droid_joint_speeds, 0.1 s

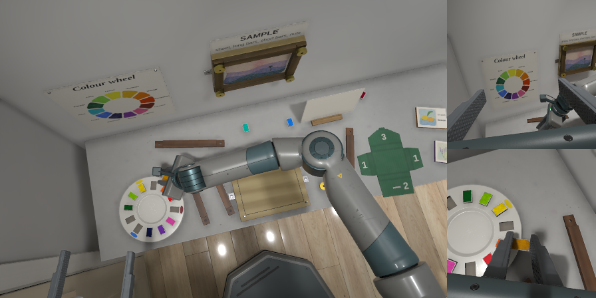R joints 82 12 -98 82 -115 55 40, 728 90 877, 38 31 -87, 63 -77 0, 30. L joints 151 -8 136 139 111 94 -147, 565 265 1270, 81 -55 -21, -55 -84 6, 128. Torso joints 717. Base. Camera 465 19 2000, 20 -13 -97, -54 -84 0

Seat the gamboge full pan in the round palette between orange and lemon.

[-0.14, -0.21, 0.06, -0.48, 0.40, -0.17, -0.97, 0.81, 0.00, 0.00, 0.00, 0.00, 0.00, 0.00, 0.00, 0.00, 0.000, 0.000, 0.000, 0.00]
